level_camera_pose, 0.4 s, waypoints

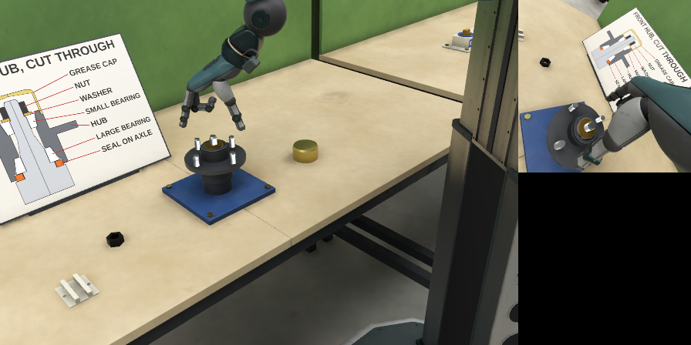R -114 440 960, 0 100 0, -98 0 22, 71, tips 15 -12 123, 16 105 124, 6 43 74. Base. Camera 599, -2 50 87, 100 5 0
R472610490500600500402500522071t500500500i500500500m500500500 B500500500

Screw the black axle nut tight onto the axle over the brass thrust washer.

R456612476500600500400500508039t500522502i500478501
